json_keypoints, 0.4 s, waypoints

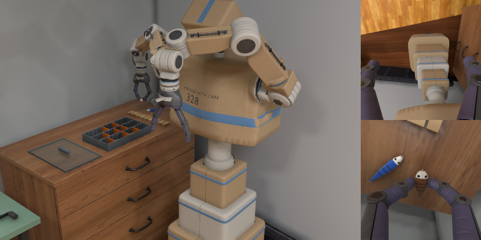R -244 -688 65, -1 0 -100, 28 -96 0, 16, tips 0 -16 146, 0 17 148. L 400 81 294, 0 0 -100, 0 -100 0, 126, tips 0 75 146, 0 -74 147. Base. Camera 1351 921 856, -71 -59 -38, -64 77 0
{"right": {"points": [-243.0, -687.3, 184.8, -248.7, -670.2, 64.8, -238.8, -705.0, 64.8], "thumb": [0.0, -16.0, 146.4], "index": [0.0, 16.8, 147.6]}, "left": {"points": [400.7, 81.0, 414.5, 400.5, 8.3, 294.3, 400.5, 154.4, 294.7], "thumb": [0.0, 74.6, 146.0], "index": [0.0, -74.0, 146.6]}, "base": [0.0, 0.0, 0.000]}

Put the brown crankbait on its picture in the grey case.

{"right": {"points": [-97.1, -642.9, 187.1, -97.7, -631.9, 67.2, -96.7, -653.1, 67.1], "thumb": [0.0, -10.9, 144.7], "index": [0.0, 9.4, 145.3]}, "left": {"points": [401.0, 81.0, 414.4, 400.8, 8.2, 294.2, 400.8, 154.3, 294.5]}, "base": [-0.1, 0.0, 0.000]}
